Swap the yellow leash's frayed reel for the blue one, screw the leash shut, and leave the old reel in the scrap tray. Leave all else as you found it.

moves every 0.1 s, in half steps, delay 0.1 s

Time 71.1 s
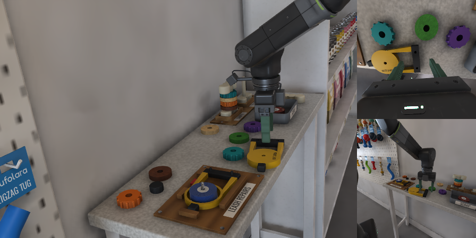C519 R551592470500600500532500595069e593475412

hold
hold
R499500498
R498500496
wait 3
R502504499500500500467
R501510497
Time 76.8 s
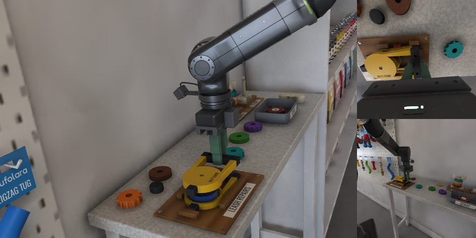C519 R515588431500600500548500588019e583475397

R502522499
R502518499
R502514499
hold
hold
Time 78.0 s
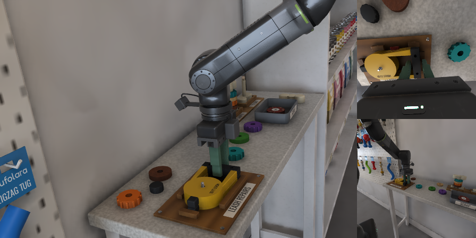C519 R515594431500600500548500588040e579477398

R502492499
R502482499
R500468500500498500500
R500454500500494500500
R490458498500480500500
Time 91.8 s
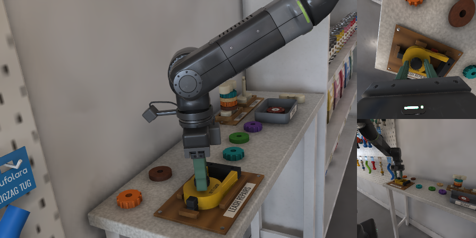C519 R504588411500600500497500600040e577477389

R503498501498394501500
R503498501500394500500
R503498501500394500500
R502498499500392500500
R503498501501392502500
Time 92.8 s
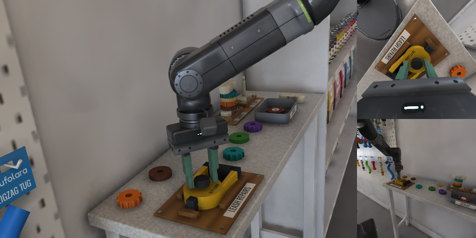C519 R504588411500600500408500462040e578477389

R503500501500474500500
R503500501
hold
hold
R502498499500502500460
hold
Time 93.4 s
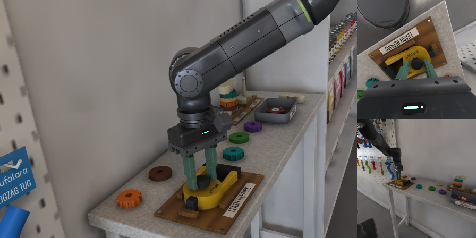C519 R504588411500600500420500440040e578477389

R503498501500500500500
hold
hold
hold
R500498500500514500500
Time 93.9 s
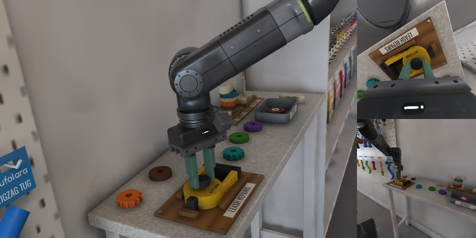C519 R504588411500600500420500440031e578477389

R502498499500540500500
R503498501500566500500
R503498501500588500500
R503498501500602500500
R503498501500606500500
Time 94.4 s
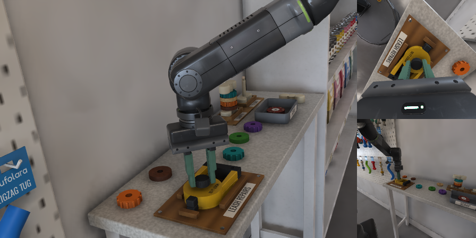C519 R504588411500600500400500490031e577477389

R503498501500606500500
R503498501500606500500
R502498499500608500500
R502498499500608500500
R503500501500606500500
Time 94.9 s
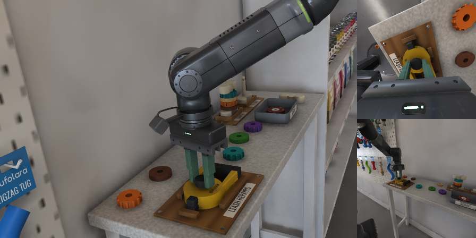C519 R504588411500600500437500577031e577477389

R503500501500606500500
R504500500500608500500
R504500500499608498500
R503500501499606498500
R502500499500606500500
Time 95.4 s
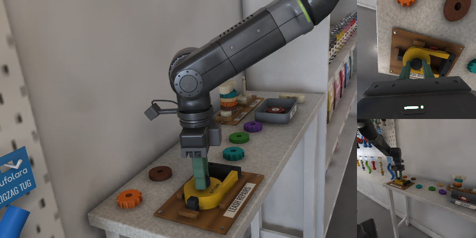C519 R504588411500600500529500596031e577477389

R502500499500606500500
R502500499499606498500
R503500501499608498500
R503500501500608500500
R502500499500606500500
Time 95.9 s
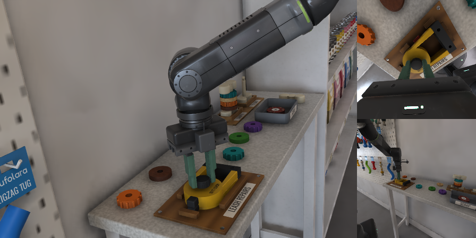C519 R504588411500600500596500529031e577477389

R502500499500606500500
R502500499500606500500
R502500499500608500500
R502500499500608500500
R500500500500606500500
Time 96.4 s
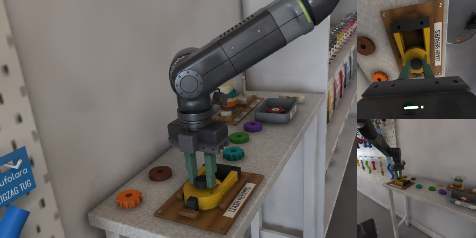C519 R504588411500600500577500436031e577477389

R500500500500596500500
R500500500498580501500
R501500502498556501500
R501500502500526500500
hold
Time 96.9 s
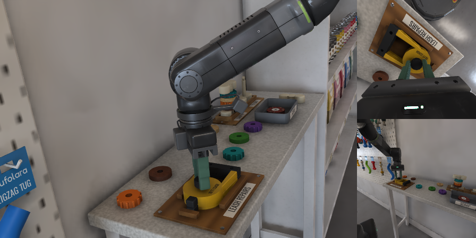C519 R504588411500600500518500402031e577477389

hold
R502500499498500501510
hold
hold
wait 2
R503498501500500500500
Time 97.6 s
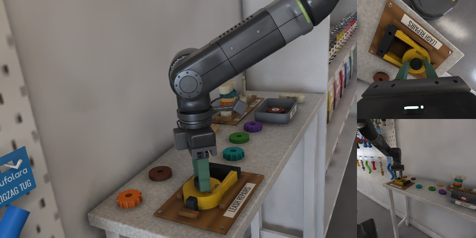C519 R504589410500600500517500401041e577477389

R503498501500496500500
R503498501500474500500
R503498501500448500500
R503498501500420500500
R502498499500402500500
R502498499500396500500
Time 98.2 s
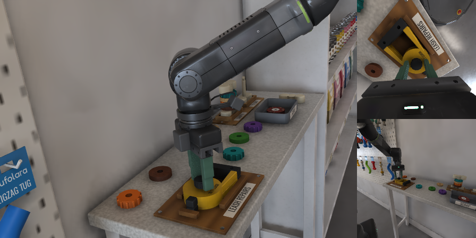C519 R504589411500600500550500414041e577477390

R503498501500394500500
R503500501498394501500
R503500501498394501500
R503498501500394500500
R502498499500394500500
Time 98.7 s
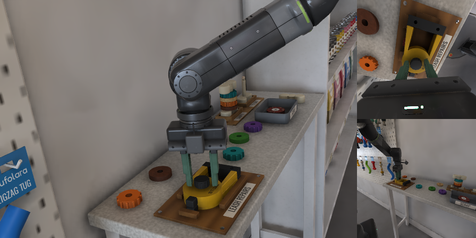C519 R504589411500600500600500493041e577477390

R502498499500394500500
R503498501500392500500
R503498501500392500500
R503500501498394501500
R500500500498394501500
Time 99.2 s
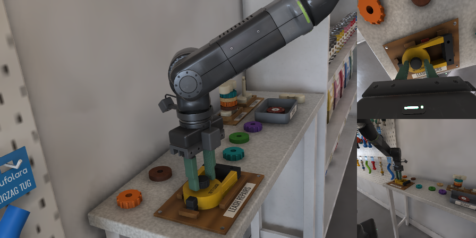C519 R504588411500600500561499579041e577477389

R501498502500394500500
R503498501500394500500
R502498499500394500500
R502498499500394500500
R503498501500394500500
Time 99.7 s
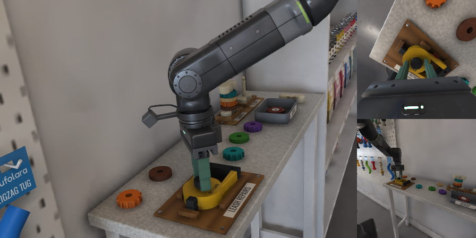C519 R504588411500600500469500595041e577477389

R503500501498394501500
R503500501499394503500
R503498501501392502500
R503498501500392500500
R502498499500394500500
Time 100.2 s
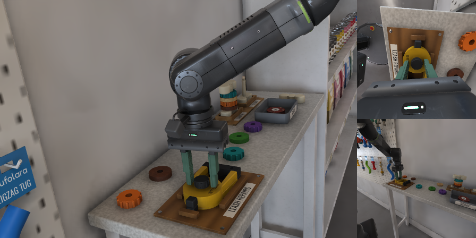C519 R504589411500600500404500527041e577477389

R502498499500398500500
R502498499500412500500
R503500501500430500500
R503500501498460501500
hold
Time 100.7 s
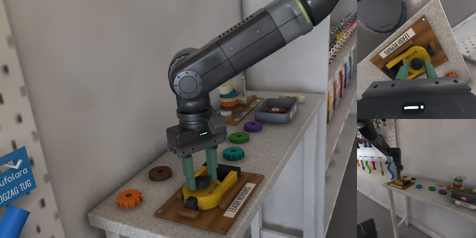C519 R504589410500600500416500446041e577477389

hold
hold
R503498501500500500460
hold
hold
hold
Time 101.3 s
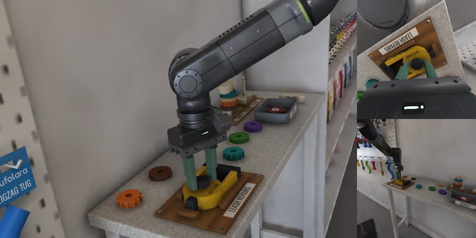C519 R504589411500600499419500441037e577477390

hold
hold
R500498500501514502500
R500498500501540502500
R502498499500566500500
R503498501500588500500
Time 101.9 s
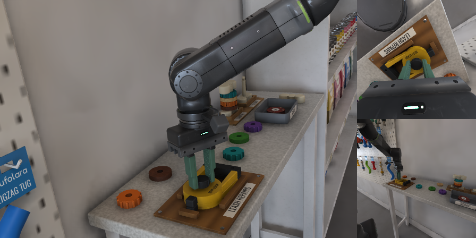C519 R504589411500600500412500452031e577477389

R503498501502602499500
R503498501502606499500
R504498500500606500500
R504500500500606500500
R503498501501608497500
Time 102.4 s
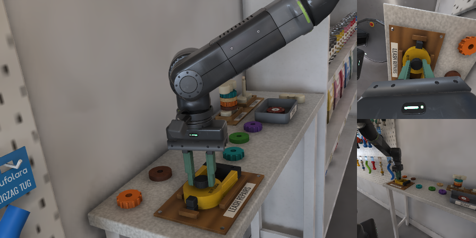C519 R504589411499600500408500539031e577477389

R503498501501608497500
R503500501500606500500
R502500499500606500500
R502498499499606498500
R502498499499606498500
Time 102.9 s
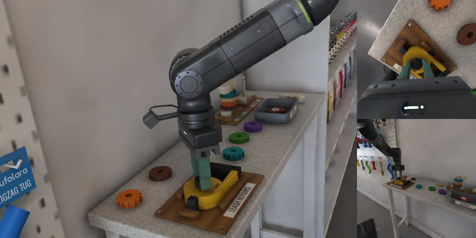C519 R504589411500600500481500598031e577477389

R503500501500608500500
R504500500500608500500
R504500500499606498500
R502500499499606498500
R502500499500606500500
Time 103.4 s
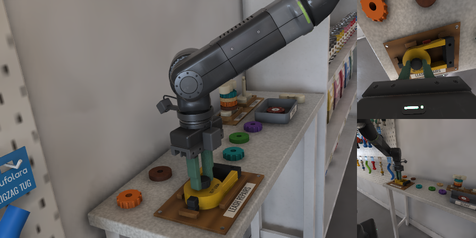C519 R504589411500600500571500571031e577477389

R502500499500606500500
R502498499500608500500
R503498501500608500500
R502500499500606500500
R502500499500606500500
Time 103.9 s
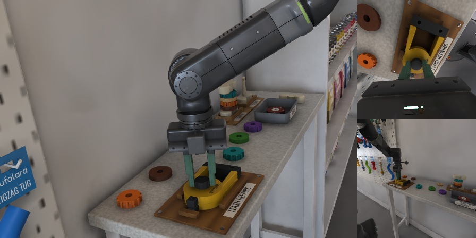C519 R504589411500600500598500480031e577477389

R502498499500606500500
R502500499500606500500
R500500500500598500500
R500500500500582500500
R501500502500554500500
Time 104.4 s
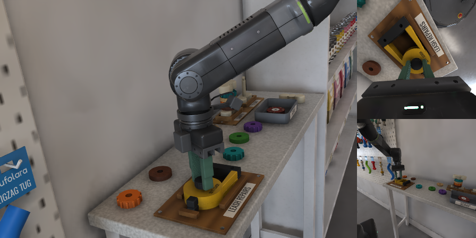C519 R504589411500600500541500409031e577477389

R501500502500524500500
hold
R502498499
R502498499500500500500
hold
R502498499498500501510
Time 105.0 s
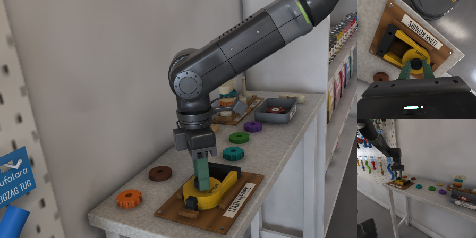C519 R504589411500600500517500401031e577477389

hold
R503498501500500500500
hold
hold
R502500499
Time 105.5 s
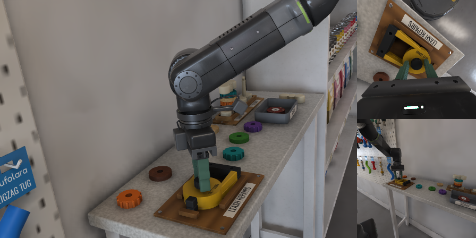C519 R504589411500600500517500401041e577477389

R502500499500486500500
R503498501500462500500
R503498501500434500500
R503498501498412501500
R502500499498398501500
